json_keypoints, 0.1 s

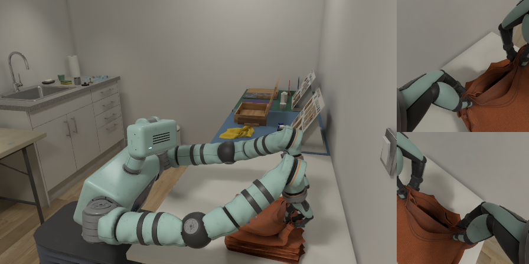R 710 -79 121, -42 22 -88, 90 0 -43, 1, tips 12 26 106, 18 39 104, 4 41 105. L 709 50 120, -42 -22 -88, -90 0 43, 0, tips 12 -28 105, 18 -42 105, 3 -40 106. Base. Camera 662 -855 690, -26 90 -35, 96 27 -3
{"right": {"points": [759.8, -105.7, 226.6, 700.5, -79.0, 125.2, 719.5, -79.0, 116.2], "thumb": [11.6, 26.2, 105.5], "index": [18.1, 39.1, 104.5], "middle": [4.3, 40.6, 105.4]}, "left": {"points": [759.3, 76.8, 226.1, 700.2, 50.1, 124.6, 718.3, 50.1, 116.0], "thumb": [12.4, -28.4, 105.4], "index": [17.6, -41.9, 105.3], "middle": [3.4, -40.3, 106.3]}, "base": [0.0, 0.0, 0.000]}

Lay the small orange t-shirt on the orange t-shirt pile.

{"right": {"points": [763.5, -104.9, 218.8, 704.4, -78.1, 117.4, 722.5, -78.1, 108.8], "thumb": [16.7, 61.2, 88.6], "index": [14.4, 20.0, 93.8], "middle": [4.4, 29.3, 99.2]}, "left": {"points": [763.7, 76.4, 218.4, 703.8, 50.4, 117.2, 721.9, 50.4, 108.5], "thumb": [16.7, -62.2, 88.7], "index": [15.5, -22.1, 94.5], "middle": [4.5, -28.4, 99.4]}, "base": [0.1, -0.1, 0.000]}
